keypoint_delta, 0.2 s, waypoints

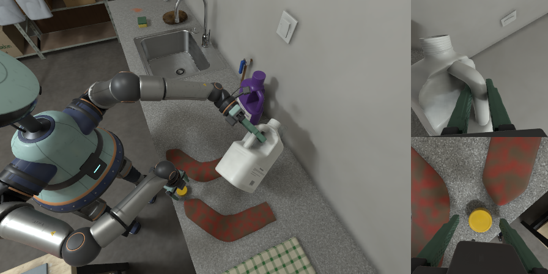R -82 848 253, 16 99 3, -46 10 -88, 76. L 201 571 342, 69 24 -68, -14 -88 -46, 24. Camera 881, 2 85 52, 100 -2 0

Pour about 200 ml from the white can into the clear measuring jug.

R495454500501500500501500500 L529500496521511528511471503
